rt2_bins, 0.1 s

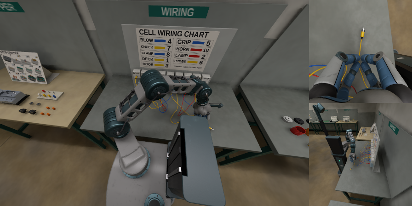R -335 -319 104, -30 5 -95, 79 57 -22, 10, tips 0 -15 158, 15 0 158, 0 15 157, -14 0 157. Base. Head -83 52. Camera -52 88 736, 8 -62 -78, -99 -12 0

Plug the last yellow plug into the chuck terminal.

0 126 128 120 128 129 125 238 128 128 128 128 128 128 128 128 128 128 128 128 128 128 128 128 128
